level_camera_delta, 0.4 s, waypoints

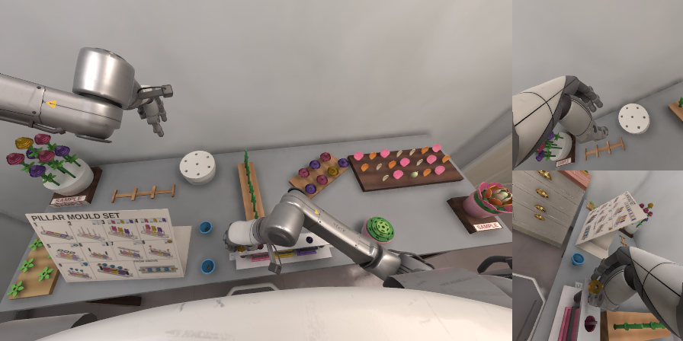R -45 668 171, 0 100 0, -98 0 19, 26, tips 15 28 134, 26 71 136, 7 71 135, -11 47 60. L -265 403 432, 0 100 0, 28 0 -96, 40, tips 14 -23 134, 25 -79 136, 6 -79 135, -11 -43 71. Base. Head -6 55. Camera 785, 0 82 57, 100 0 0

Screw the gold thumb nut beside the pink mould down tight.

R500500501499419500510t499496500i500506500m500506500r500499506 L500500500500500500501t500500500i500499500r500500500 B500500500
